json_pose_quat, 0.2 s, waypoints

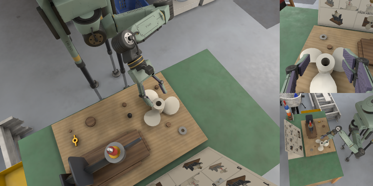R 666 80 131, 76 12 -64, 17 -99 0, 72. Base. Camera 863 -102 736, -37 20 -91, 51 86 -2
{"arm": {"position": [0.666, 0.080, 0.131], "rotation": [0.034, -0.902, -0.076, -0.423], "gripper": 0.072}, "base": [0.000, 0.000, 0.000]}

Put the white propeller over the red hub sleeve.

{"arm": {"position": [0.665, 0.082, 0.124], "rotation": [0.035, -0.903, -0.076, -0.422]}}
